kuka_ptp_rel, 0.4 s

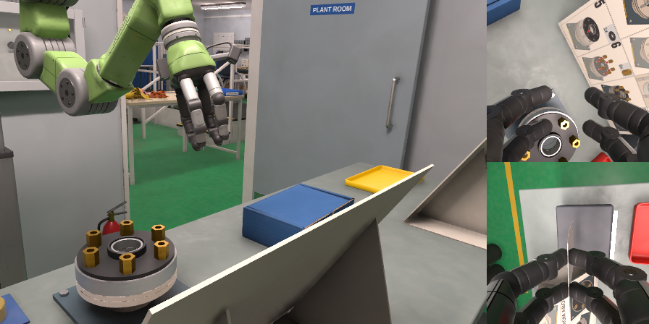R joints -3 44 25 45 137 122 -38, 728 -167 1104, 26 0 -97, -97 1 -26, 0, tips 19 -5 146, 18 6 146, -18 6 145, -18 -5 146. L joints 6 -10 66 79 127 142 -90, 560 238 1141, 42 0 -91, 79 -50 37, 30, tips 18 23 146, 18 -23 147, -18 -23 147, -18 23 147. Torso joints 824. Base. Camera 997 -163 1269, -65 71 -27, 73 68 5

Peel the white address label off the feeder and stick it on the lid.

R: PTP_REL {A1 -0.42, A2 -3.49, A3 2.82, A4 3.38, A5 -3.01, A6 4.64, A7 7.08}
L: PTP_REL {A1 0.02, A2 -0.19, A3 0.14, A4 0.13, A5 -0.06, A6 0.10, A7 -0.08}
L: GRIP(29.8)
